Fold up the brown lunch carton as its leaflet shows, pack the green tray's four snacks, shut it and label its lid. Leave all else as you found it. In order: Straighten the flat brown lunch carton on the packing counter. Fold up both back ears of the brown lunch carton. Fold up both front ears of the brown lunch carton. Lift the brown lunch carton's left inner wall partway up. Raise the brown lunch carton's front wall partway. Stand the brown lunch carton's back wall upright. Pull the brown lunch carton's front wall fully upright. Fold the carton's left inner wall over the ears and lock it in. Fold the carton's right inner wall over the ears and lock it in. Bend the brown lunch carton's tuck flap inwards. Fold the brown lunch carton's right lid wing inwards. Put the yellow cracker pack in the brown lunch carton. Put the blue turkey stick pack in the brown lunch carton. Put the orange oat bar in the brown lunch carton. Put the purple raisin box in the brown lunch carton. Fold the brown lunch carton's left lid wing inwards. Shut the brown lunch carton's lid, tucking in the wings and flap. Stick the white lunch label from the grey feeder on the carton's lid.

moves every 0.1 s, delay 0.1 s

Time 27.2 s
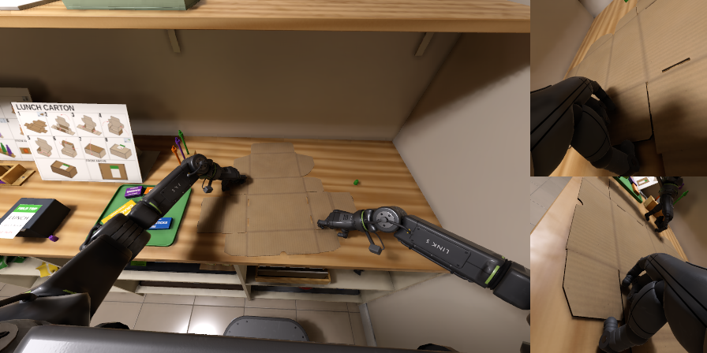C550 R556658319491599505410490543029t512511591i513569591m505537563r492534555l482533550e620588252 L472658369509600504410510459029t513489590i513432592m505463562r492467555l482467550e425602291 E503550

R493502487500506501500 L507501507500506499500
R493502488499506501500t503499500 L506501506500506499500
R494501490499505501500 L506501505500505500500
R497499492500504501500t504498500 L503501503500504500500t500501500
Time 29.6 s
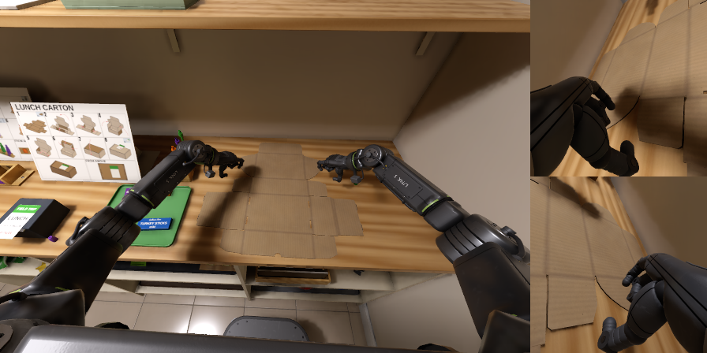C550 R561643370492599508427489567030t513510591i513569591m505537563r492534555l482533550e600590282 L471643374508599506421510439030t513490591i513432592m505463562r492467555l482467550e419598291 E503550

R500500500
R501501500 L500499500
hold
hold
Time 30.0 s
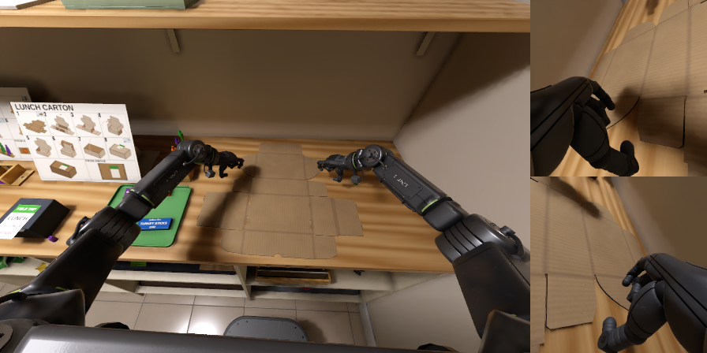C550 R561643371492599508427489568030t513510591i513569591m505537563r492534555l482533550e599590282 L471643375508599506421510439030t513490591i513432592m505463562r492467555l482467550e419598291 E503550

hold
R499511496500500499500 L501512498501501500500
R498524494500501499500 L502525498
R498532493 L502533497501502500500
R499531493 L502532498
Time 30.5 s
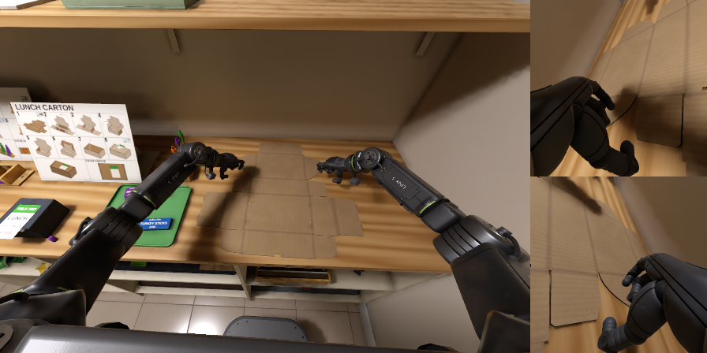C550 R561649370492599507427489568030t513510591i513569591m505537563r492534555l482533550e598592281 L471649375508599506420510440030t513490591i513432592m505463562r492467555l482467550e422600291 E503550

R499524495500501499500 L501524498
R499517496 L500517498
R500512498 L500511498
R500509498500500500500 L500509498
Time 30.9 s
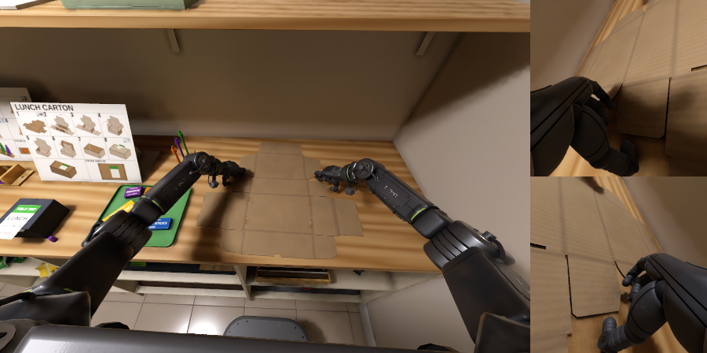C550 R561657368493599507428490569030t513510591i513569591m505537563r492534555l482533550e595595281 L472657374508599507420511441030t513490591i513432592m505463562r492467555l482467550e425602290 E503550

R500505499 L500506499
hold
Rt500499500
hold
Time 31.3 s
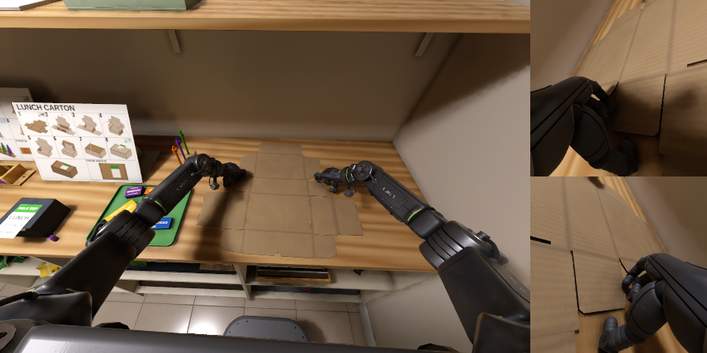C550 R561658369493599508428490569029t512511591i513569591m505537563r492534555l482533550e595596283 L472658375508599507420511441029t512489590i513432592m505463562r492467555l482467550e426602292 E503550

hold
R495502500t500498500 L504503500t501502501
R491501501 L508501499500500499500
R488500501 L511501499
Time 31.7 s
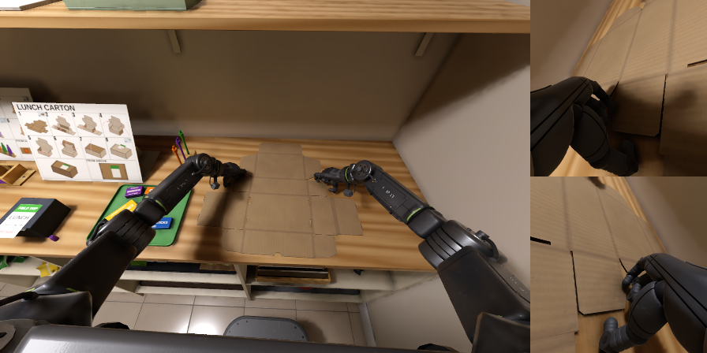C550 R560658369494600507428490569030t511510591i513569591m505537563r492534555l482533550e594596283 L473658375508599507420510441030t511490591i513432592m505463562r492467555l482467550e426602292 E503550

R489500500t502499500 L511501499t502501500
R493498499 L508499498
R496495499t503500500 L505496498t503500500
R498491499501500502500 L503492498501500497500t505499500
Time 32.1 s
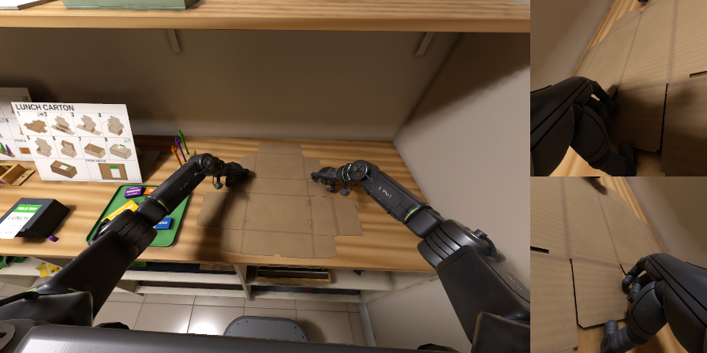C550 R558658369494600507428490569032t510508591i513569591m505537563r492534555l482533550e594595282 L475658374508599506420510441032t510492591i513432592m505463562r492467555l482467550e426602291 E503550

R499487498503500504500 L501488498503500496500t506498500
R498484497505500505500t505502499 L501485497504500494500t506497499
R497482497506500506500t505503499 L502482497505500493500
R495480498507500507500 L504480497505500492500t504496498
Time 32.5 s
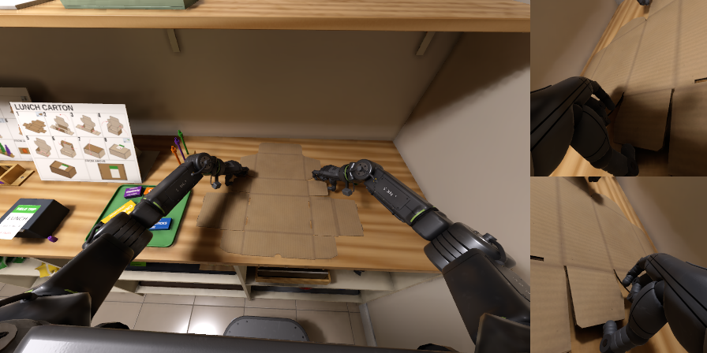C550 R558653369489599512428484568032t512508591i513569591m505537563r492534555l482533550e597595279 L475653374514599510420517442032t512492592i513432592m505463562r492467555l482467550e423603289 E503550

R493479498507500508500t505503499 L506478497506500491500t504496498
R489478499508501509500t505503499 L509477497507500490500
R486477499509501510500 L513477497508500489500
R482479499510500511500 L517479497508499488500
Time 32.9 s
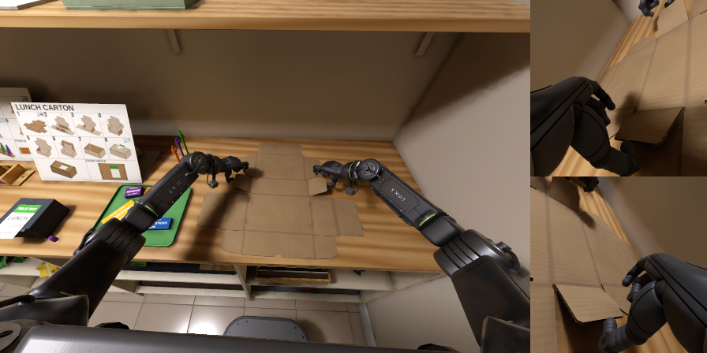C550 R555645369479596521431471566030t513510591i513569591m505537563r492534555l482533550e600596276 L478645374524595518423530444029t514489590i513432592m505463562r492467555l482467550e420604287 E503550

R478481499510500511500t504502499 L520482496508499488500
R475486499509500511500 L524486496508500488500
R472491500508500510500 L527490496507500490500t501501500
R471497500507500507500t501499500 L529496496506500492500t501502500
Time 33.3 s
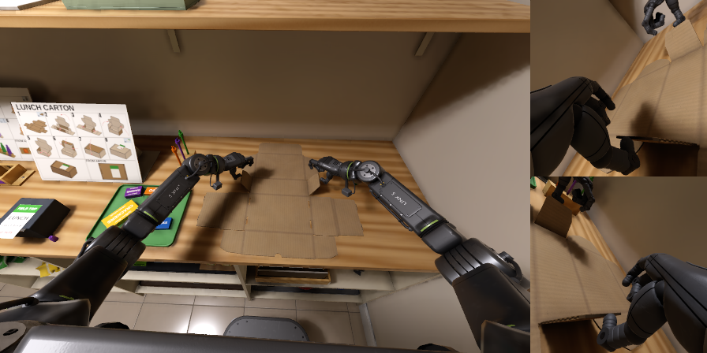C550 R547639370468590531435455562026t515514590i513569591m505537563r492534555l482533550e600599274 L486639374537589527428545448027t515487590i513432592m505463562r492467555l482467550e422607284 E503550

R470503501t501497501 L530503497t500503500
R470509501501500501500t500496501 L529509497501500499500t500504500
R471512503498500499500t499495501 L528514498498500502500t500505500
R473512502496500496500 L527512498497500504500t499503500
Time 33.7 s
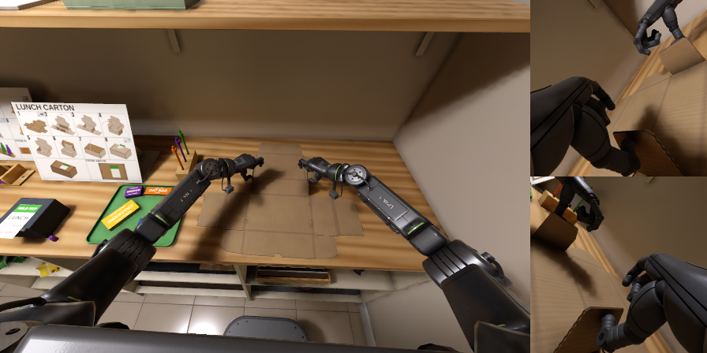C550 R537641370466588533436453561030t515510591i513569591m505537563r492534555l482533550e595602275 L496641372539588528429548448029t515489590i513432592m505463562r492467555l482467550e427609284 E503550

R475514500494500493500t498498500 L525514497495500507500t499503500
R478517500493500492500 L522517497494500509500
R481519501493500492500 L519519498494500509500
R485520501t499500500 L514520499496500506500
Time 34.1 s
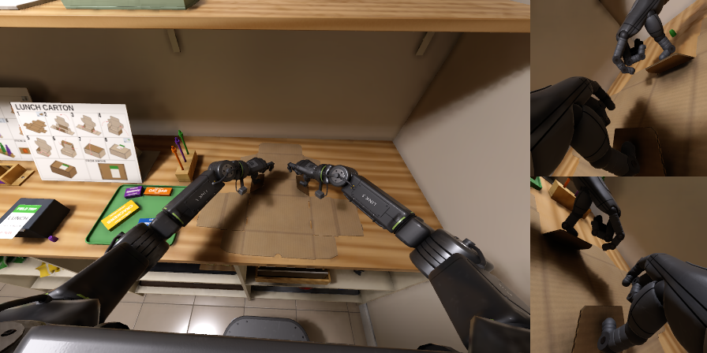C550 R529648370473593525433463564031t513509591i513569591m505537563r492534555l482533550e590600281 L504648372530593522425537446031t513491591i513432592m505463562r492467555l482467550e434608288 E503550

R489519500498501497500 L510519499t500500499
R492517499 L507516499
R496514499 L504513498t499499499
Rt500501499 L502508498
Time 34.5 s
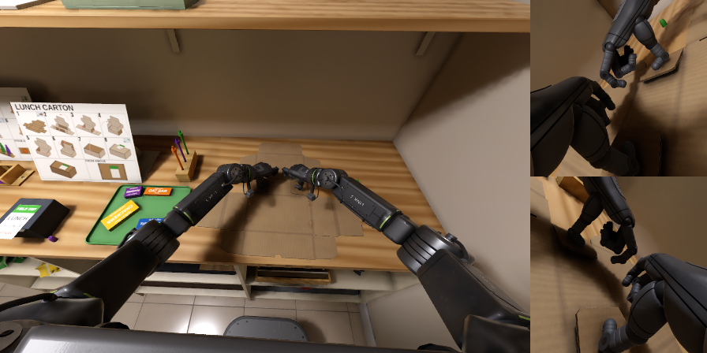C550 R526654371476594524432466565031t512509591i513569591m505537563r492534555l482533550e585602282 L507654372528594521424535445031t513491591i513432592m505463562r492467555l482467550e439609288 E503550

R499502498 L500501499
R499484500 L500484500
R499464499t502499500 L499463500t502501500
R503448492500500500500 L495449493500499500500
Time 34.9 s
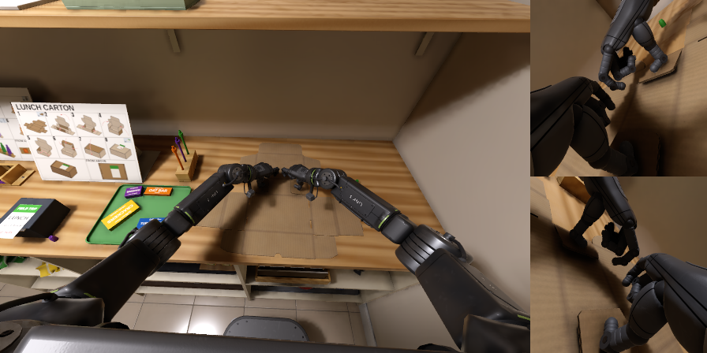C550 R526649371476594523432466565030t512510591i513569591m505537563r492534555l482533550e587600282 L507649372528594520424534445030t512490591i513432592m505463562r492467555l482467550e437608288 E503550

R508448481499500499500 L489448482499500501500
R515464467498500498500 L480465469498500503500
R522483457496500497500 L472484459497500504500
R525499450495499496500e532500466 L468499454496500505500e468512468
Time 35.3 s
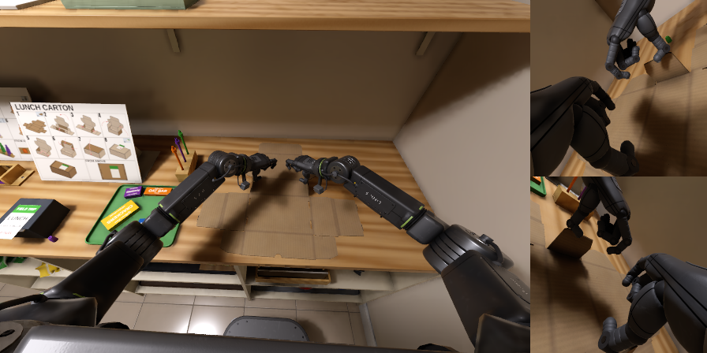C550 R530636362478595522432469566030t513510591i513569591m505537563r492534555l482533550e599596277 L501636363525595519423531444030t513490591i513432592m505463562r492467555l482467550e426608285 E503550

R527505448495499496500e526508459 L466506452496500505500e475517460
R527508447495499495500e521514454 L466508452496501505500e481519456
R528508446495500495500e517515451 L465509451496501505500e481516455
R528509446495500495500e514513450 L465509451495500505500e481513455
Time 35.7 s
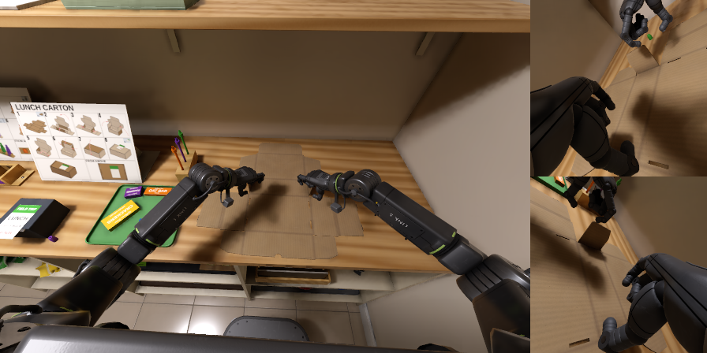C550 R540638344483597516430477567030t513510591i513569591m505537563r492534555l482533550e608599261 L489638347519597515422524443030t513490591i513432592m505463562r492467555l482467550e417614270 E503550

R528509447496500495500e512511448 L465510451495500505500e480508455
R527509447495499495500e509509448 L465510452496500505500e478503456
R527509448495499495500e507506447 L465510452496501505500e481502454
R527509447495500496500e506502446 L465509452496501505500e479497454
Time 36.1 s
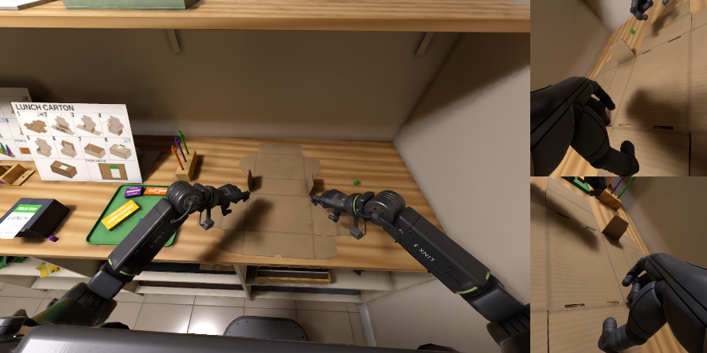C550 R550641325489599511429484568030t513510591i513569591m505537563r492534555l482533550e612602243 L476641330514598511421517442030t513490591i513432592m505463562r492467555l482467550e410616254 E503550

R526508450495500496500e510492451 L467509454496500505500
R519506464e509490468 L477506467497500504500
hold
R503502495
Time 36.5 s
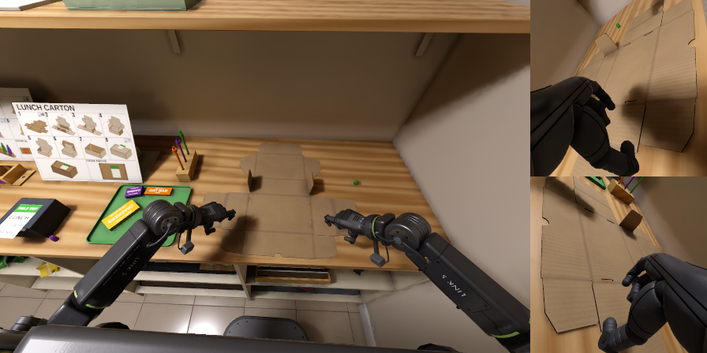C550 R557643313492599508428489569030t513510591i513569591m505537563r492534555l482533550e615600231 L468643319509599507420512441030t513490591i513432592m505463562r492467555l482467550e404614243 E503550

hold
R500500500500500499500
hold
hold
